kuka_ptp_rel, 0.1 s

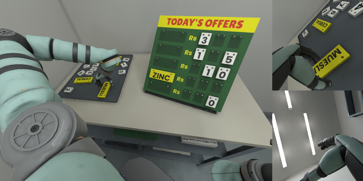R joints 10 11 -36 132 -134 -68 -128, 289 -112 315, 15 44 88, 5 -90 44, 81, tips 13 -10 103, 18 89 104, 3 90 105. L joints 98 105 -109 123 -138 115 -59, 335 485 60, 6 -4 -100, 53 -85 7, 52, tips 12 -7 105, 18 -72 105, 3 -72 105. Torso joints 212. Base. Head 39 42. Camera 140 55 481, 46 47 -76, 62 -78 -10

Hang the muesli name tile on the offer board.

L: PTP_REL {A1 -0.98, A2 -0.01, A3 -0.57, A4 -0.74, A5 -0.67, A6 -1.16, A7 -0.90}
